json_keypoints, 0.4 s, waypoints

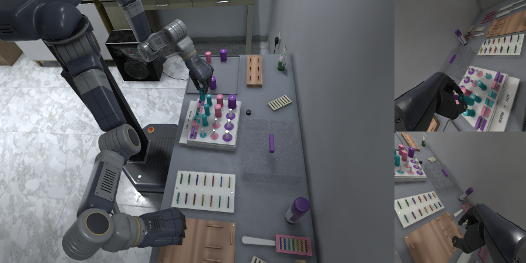R 372 -632 247, 0 0 -100, 92 40 0, 17, tips 15 24 124, 15 69 126, 6 44 74, -10 40 66, -21 39 60. L 396 -88 181, 0 0 -100, -79 62 0, 8, tips 15 -30 124, 16 -61 125, 6 -45 62, -11 -43 56, -22 -42 51. Base. Camera 529 -756 881, -15 55 -82, 99 9 -12
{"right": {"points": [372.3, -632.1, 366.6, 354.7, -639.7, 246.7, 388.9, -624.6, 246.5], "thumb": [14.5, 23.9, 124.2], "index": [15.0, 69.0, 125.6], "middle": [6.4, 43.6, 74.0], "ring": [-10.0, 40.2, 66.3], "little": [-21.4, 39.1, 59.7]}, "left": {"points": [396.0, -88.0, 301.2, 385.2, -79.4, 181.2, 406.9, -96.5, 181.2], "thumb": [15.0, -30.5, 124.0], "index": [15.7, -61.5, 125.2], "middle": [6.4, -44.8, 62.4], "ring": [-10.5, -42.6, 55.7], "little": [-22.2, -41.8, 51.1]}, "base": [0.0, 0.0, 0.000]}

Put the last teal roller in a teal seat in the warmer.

{"right": {"points": [372.2, -632.0, 366.6, 354.7, -639.4, 246.7, 388.8, -624.4, 246.6], "thumb": [14.6, 24.0, 124.2], "index": [14.8, 69.3, 125.6], "middle": [6.3, 43.8, 73.1], "ring": [-10.0, 40.2, 66.5], "little": [-21.3, 39.2, 59.7]}, "left": {"points": [397.9, -182.8, 315.7, 390.3, -176.4, 195.7, 405.8, -189.1, 195.8], "thumb": [16.7, -46.9, 118.8], "index": [18.2, -45.4, 119.3], "middle": [6.4, -44.9, 62.4], "ring": [-10.7, -42.8, 55.3], "little": [-21.8, -41.9, 51.3]}}
